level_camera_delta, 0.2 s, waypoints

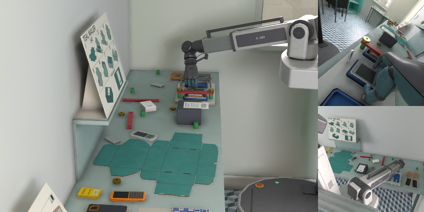R 197 917 2562, 13 99 -1, -7 0 -100, 28, tips 16 14 107, 16 80 106, 7 34 81, -8 30 72, -18 31 64. Base. Camera 941, 0 37 93, 100 0 0

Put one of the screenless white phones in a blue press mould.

R499495500500500500501t500501500i500500500m499501504r500501503l500501502 B500500500
